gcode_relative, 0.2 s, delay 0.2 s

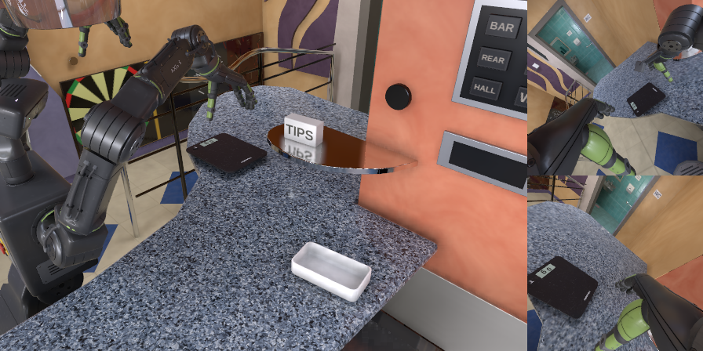R 492 -221 215, 0 0 -100, 100 0 0, 96, tips 15 -12 123, 21 106 124, 4 106 125, -13 107 122, -28 104 102. L 296 -9 380, 0 0 -100, -100 0 0, 96, tips 15 12 123, 21 -106 124, 4 -106 125, -13 -107 122, -28 -104 102. Camera -133 -1010 637, 58 62 -53, 72 -70 -2

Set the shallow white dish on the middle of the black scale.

T1 G91 G1 X-16.0 Y-34.8 Z-0.9 A0.9 B0.4 C1.2 S96.0
T2 G91 G1 X-0.4 Y-0.3 Z0.1
